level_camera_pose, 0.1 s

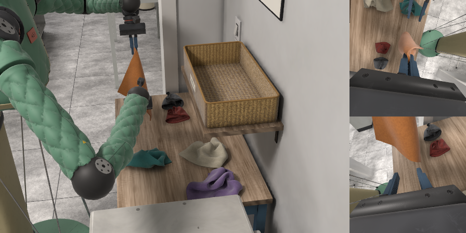R -184 903 1569, -10 64 76, 99 0 13, 47. L -199 726 1751, 4 94 -34, -99 0 -14, 3. Base. Camera 1871, -2 52 86, 100 3 0
R454726642490564576599500513047 L450681688504594466401500486003 B500500500

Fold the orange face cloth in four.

R454726642490564576599501513047 L450681688505594466401500486003
